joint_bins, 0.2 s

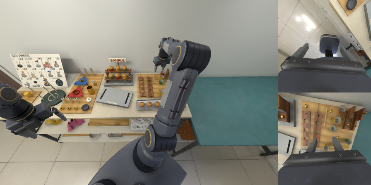R joints 34 16 -10 76 -10 61 -15, 406 -590 212, 19 -12 -97, -46 -89 3, 52. L joints -22 16 -2 96 -19 76 26, 420 148 250, 0 0 -100, 0 -100 0, 110. Torso joints 538. Base. Head -41 50. Camera 30 -52 687, 48 -42 -77, -66 -75 0

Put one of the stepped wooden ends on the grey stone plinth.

146 148 126 100 144 127 117 104 128 128 128 128 128 128 128 255 128 128 128 128 128 128
